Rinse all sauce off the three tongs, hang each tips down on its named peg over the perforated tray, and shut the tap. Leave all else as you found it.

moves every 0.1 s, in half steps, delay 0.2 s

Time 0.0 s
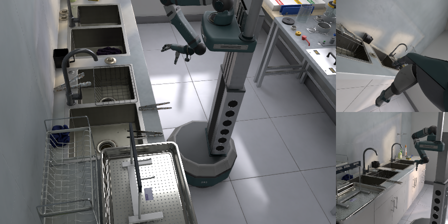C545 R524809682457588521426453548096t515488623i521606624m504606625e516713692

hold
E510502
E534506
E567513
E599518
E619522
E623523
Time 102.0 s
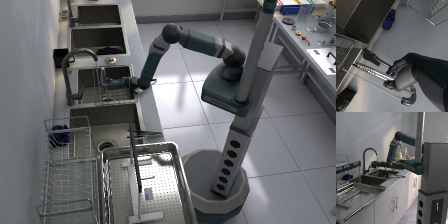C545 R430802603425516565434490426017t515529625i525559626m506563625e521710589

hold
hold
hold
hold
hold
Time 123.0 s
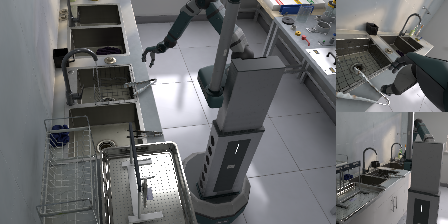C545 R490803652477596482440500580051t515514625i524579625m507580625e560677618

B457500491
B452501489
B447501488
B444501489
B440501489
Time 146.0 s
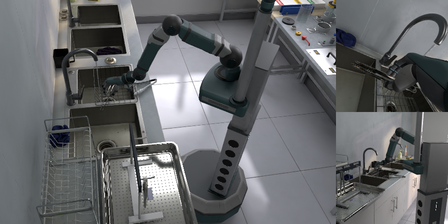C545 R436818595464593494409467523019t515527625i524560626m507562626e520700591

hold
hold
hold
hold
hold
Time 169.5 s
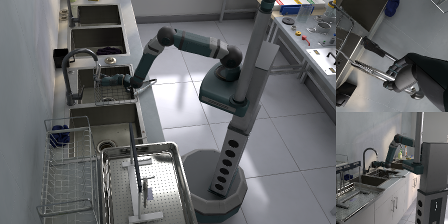C545 R420802614428511569431484430019t516527625i524560626m507562626e515717594

hold
R499498502
hold
hold
hold
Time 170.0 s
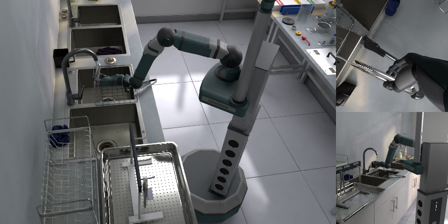C545 R419802614428510569431483430019t516527625i524560626m507562626e515718594

hold
hold
hold
hold
hold
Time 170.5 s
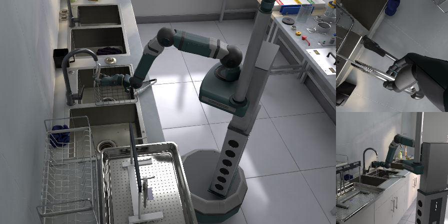C545 R419802614428510569431483430019t516527625i524560626m507562626e515718594

hold
hold
hold
R502500499
R512504489502498499500
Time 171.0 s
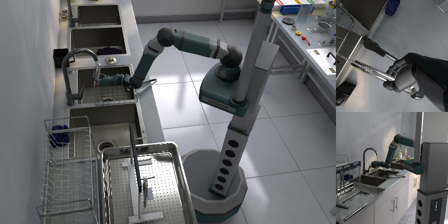C545 R419802614428510569431483430019t516527625i524560626m507562626e515718594

R523506477504496495500
R533504466505494491500
R539500459503494488500
R534490462501494488500
R526484468499494489500
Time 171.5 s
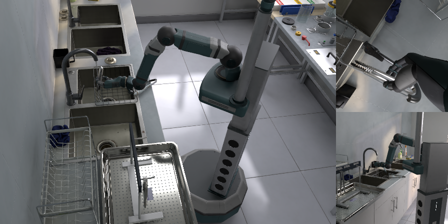C545 R425803608427511567432488428019t516527625i524560626m507562626e515715592

R516490482
hold
hold
hold
R500498500
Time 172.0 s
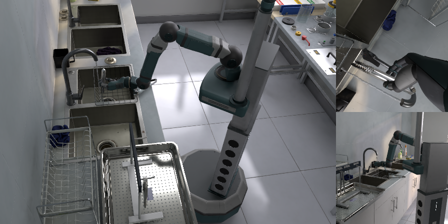C545 R429801602425516565434492425019t516527625i524560626m507562626e517708589

hold
R499498502501500498500
hold
R500498500500500500500
R500500500
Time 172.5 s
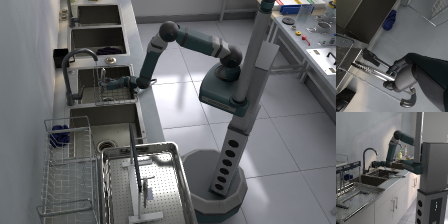C545 R429801602425516565434493425019t516527625i524560626m507562626e517707589

hold
hold
hold
hold
hold
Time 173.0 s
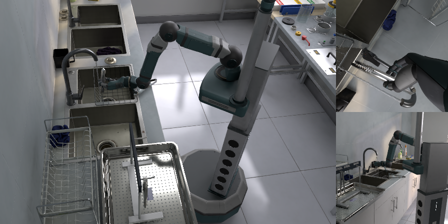C545 R429801602425516565434493425019t516527625i524560626m507562626e517707589

hold
hold
hold
hold
hold
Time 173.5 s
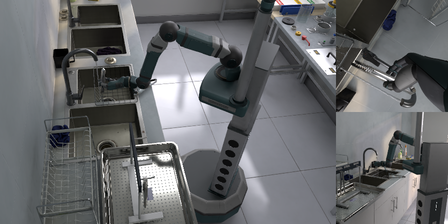C545 R429801602425516565434493425019t516527625i524560626m507562626e517707589

hold
hold
R492500506504500495500
R482502513509500490500
R474502520513500485500
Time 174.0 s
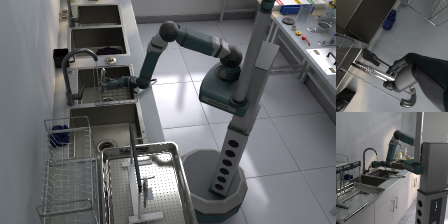C545 R429801602426516565434493425019t516527625i524560626m507562626e517707589

R469504522516500482500
R469502522516500482500
R469504522514500481500
R472502519513498483500
R479502515510498486500
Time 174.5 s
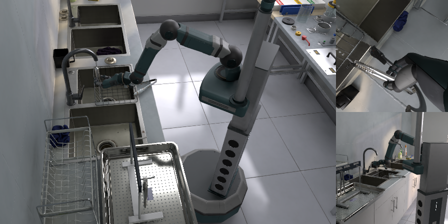C545 R421802608428519567434513426019t516527625i524560626m507562626e518706590

R488502507505498491500
R494500498
R497500495
R499500496
hold
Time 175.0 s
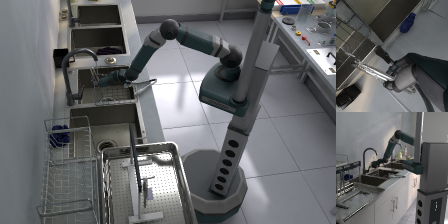C545 R417803610429521568437524426019t516527625i524560626m507562626e518706591

R502498499
hold
hold
hold
R501498498
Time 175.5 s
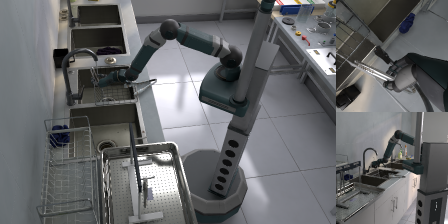C545 R417803610429521567437523426019t516527625i524560626m507562626e518706591

R499500496
R497500495
R497500495
R497500495500498500500
R497500495
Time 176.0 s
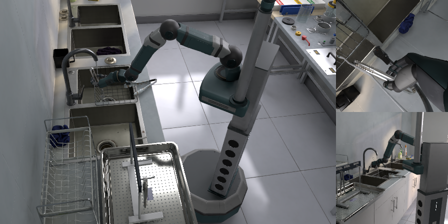C545 R417802609429521567437523426019t516527625i524560626m507562626e518706591

hold
R501500498
hold
R502498501
R502498501
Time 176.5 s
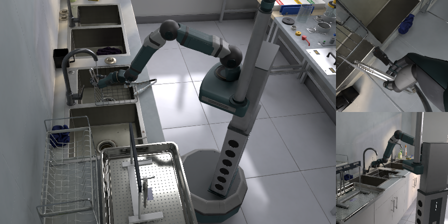C545 R416803608429521567437523426019t516527625i524560626m507562626e518706590

R502498499
R501500498
R499500498
R497500495
R497500495
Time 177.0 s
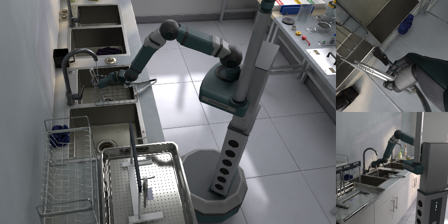C545 R417802608428521567438523425019t516527625i524560626m507562626e518706590

R499502496499500502500
R508502494496500505500
R519500493493502510500
R530500490487502515500
R536500490484502518500
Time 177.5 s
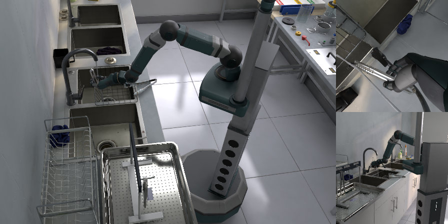C545 R417803606428520566437520425019t516527625i524560626m507562626e517707590

R538500490484502518500
R536500490486502519500
R531500492487502517500
R524500494490500514500
R513500498494500507500
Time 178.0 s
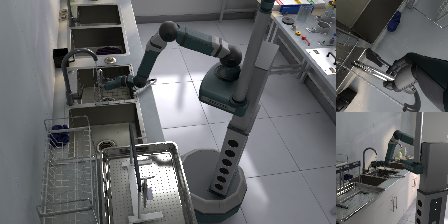C545 R427803603426517565434499425019t516527625i524560626m507562626e517708589

R504500499
hold
hold
hold
hold
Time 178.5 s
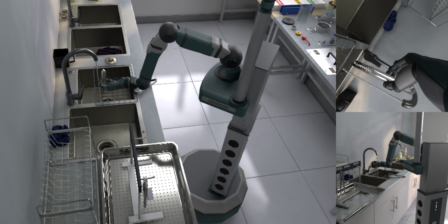C545 R429803602426517565434493426019t516527625i524560626m507562626e517709589

hold
hold
R499502502
hold
R500500500
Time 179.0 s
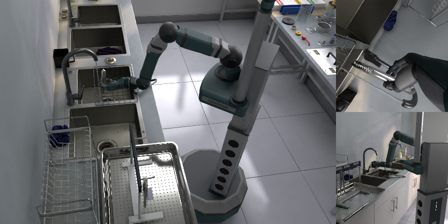C545 R429803602426517565434493426019t516527625i524560626m507562626e517709589

hold
hold
hold
hold
hold
